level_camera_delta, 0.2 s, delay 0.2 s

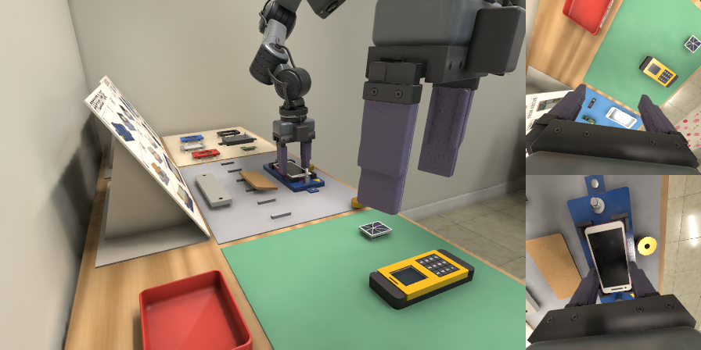R 67 279 791, 0 100 0, 93 0 38, 54. L 113 95 240, -6 100 0, 72 4 69, 94. Base. Camera 311, -2 35 94, 100 5 0

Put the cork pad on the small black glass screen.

R500497500500500500513 L500500500 B500500500
